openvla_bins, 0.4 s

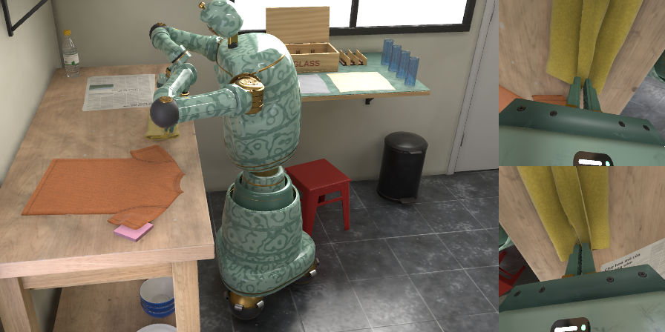R -333 -240 2089, -31 85 42, -93 -20 -30, 3. L -292 -138 1908, -31 86 42, 94 19 30, 8. Base. Camera 1737, 1 -87 -49

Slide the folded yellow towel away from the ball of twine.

128 129 128 127 127 129 3 128 128 129 128 128 129 18 128 128 128
